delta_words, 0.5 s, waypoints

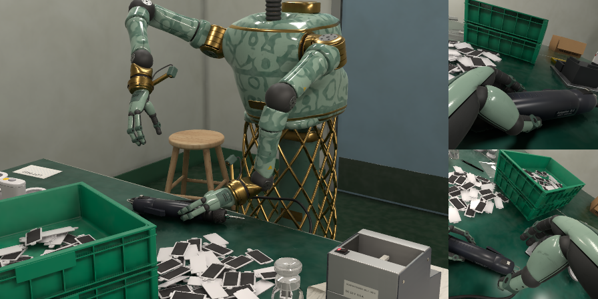R -187 428 1555, 33 94 -9, -46 8 -89, 63, tips 13 1 104, 18 77 105, 3 77 105. L -98 596 1478, -86 46 24, 32 10 94, 31, tips 12 -17 104, 16 -61 105, 2 -59 105. Camera 617, 0 29 96, 100 1 0

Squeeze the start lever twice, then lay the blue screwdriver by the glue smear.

R near 1 tipaway 0t500500500i500500500m500500500 L down 1 away 1 tipaway 0 open 2t500502500i500498500m500498500
